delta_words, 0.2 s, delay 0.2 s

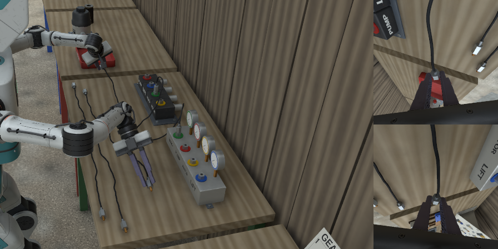R -41 1053 1218, 44 72 -53, 89 -42 17, 20. L -317 1009 1973, 0 74 67, -78 42 -46, 20. Base. Camera 1144, 5 55 83, 100 -9 0

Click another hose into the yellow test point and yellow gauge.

R right 18 up 33 away 25 tipaway 15 cw 2 tipright 11 close 20 L right 54 up 49 near 51 tipnear 4 ccw 2 tipright 17 close 20 B500500500
